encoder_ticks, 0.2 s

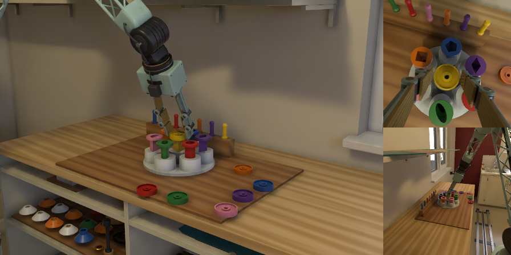R joints 58 25 113 39 38 -97, 523 -543 1011, 41 6 -91, 15 -99 0, 65. Torso joints 43. Base. Camera -573 -1493 1423, 75 61 -27, 63 -78 0
2708,2335,3335,2489,2477,948,65,43,0,0,2048

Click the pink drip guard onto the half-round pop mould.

2714,2324,3318,2467,2502,970,72,43,0,0,2048
